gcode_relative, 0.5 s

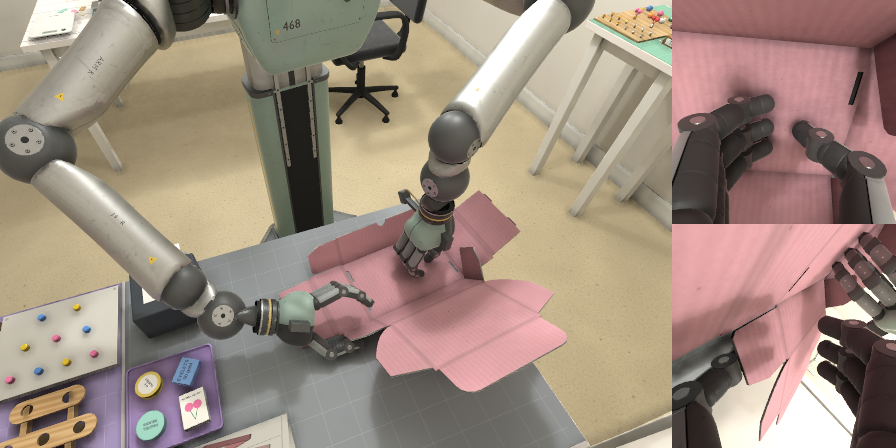R 581 -153 44, 33 89 -32, -63 46 63, 60, tips 0 -39 145, 23 38 146, 0 38 146, -23 38 146. L 512 37 19, 0 -1 -100, 2 100 -1, 16, tips 0 17 143, 23 -17 145, 0 -17 145, -23 -17 145. Base. Camera 846 -313 686, -58 27 -77, 45 89 -2

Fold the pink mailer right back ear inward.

T1 G91 G1 X-30.9 Y11.4 Z21.2 A0.2 B9.1 C-0.5 S60.0
T2 G91 G1 X0.0 Y0.0 Z0.0 A0.0 B0.0 C0.0 S23.7
